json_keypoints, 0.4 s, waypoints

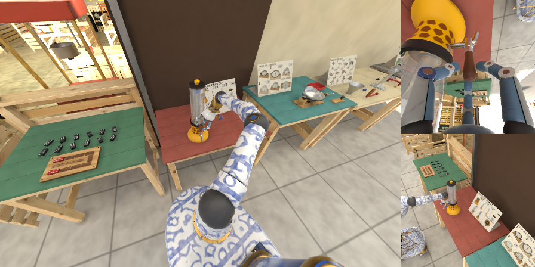R 542 -306 206, 24 39 -89, -48 84 24, 37, tips 0 -27 146, 23 13 146, -23 13 146. Base. Camera 3 103 873, 54 -40 -74, -60 -80 0
{"arm": {"points": [513.0, -353.0, 312.4, 556.0, -330.1, 199.0, 528.2, -281.7, 212.8], "thumb": [0.0, -26.6, 146.3], "index": [23.3, 12.9, 146.5], "middle": [-23.4, 13.4, 146.4]}, "base": [0.0, 0.0, 0.000]}

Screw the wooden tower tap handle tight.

{"arm": {"points": [512.7, -353.2, 311.8, 551.1, -322.8, 200.5, 532.1, -289.3, 210.2], "thumb": [0.0, -18.6, 146.3], "index": [16.3, 9.4, 146.5], "middle": [-16.9, 9.9, 146.4]}, "base": [-0.1, 0.0, 0.000]}
